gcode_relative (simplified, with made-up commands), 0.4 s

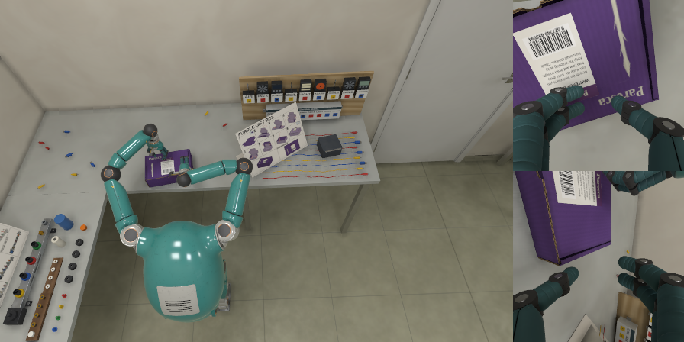R 498 -3 169, 79 14 -59, 59 10 80, 47, tips 0 -33 145, 12 32 146, -12 31 147. L 598 177 127, 1 9 -100, 19 98 9, 32, tips 0 24 145, 12 -26 146, -12 -24 147. Base. Camera -541 -407 1646, 55 1 -83, -4 -100 -4

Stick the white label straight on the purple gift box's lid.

T1 G91 G1 X0.0 Y0.0 Z0.0 A0.0 B0.0 C0.0 S47.3
T2 G91 G1 X1.3 Y-10.0 Z-24.8 A0.0 B0.0 C0.0 S32.0
T2 M100 (thumb) 0.0 6.7 2.8
T2 M100 (index) 0.0 -2.7 1.7
T2 M100 (middle) 0.0 -4.0 1.5
